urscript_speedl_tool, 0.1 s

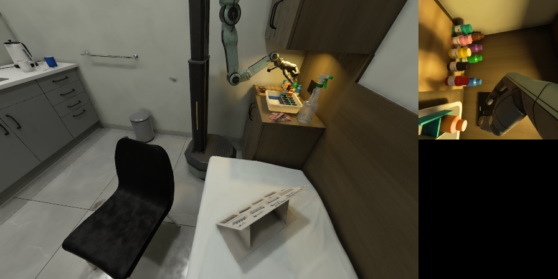R 711 386 1303, 45 68 -57, 84 -11 53, 18, tips 19 30 149, 20 82 150, 8 52 86, -14 49 79. Base. Camera 1375, 2 62 78, 100 -3 0

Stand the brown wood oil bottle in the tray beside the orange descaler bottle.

speedl(in_tool([0.061, 0.154, -0.075, -0.66, 0.01, -0.84]), a=5)
rq_move(214)
set_thumb([0.000, 0.000, 0.000])
set_index([0.000, 0.000, 0.000])
set_middle([0.000, 0.000, 0.011])
set_ring([0.000, 0.000, 0.000])
set_base([0.000, 0.000, 0.00])
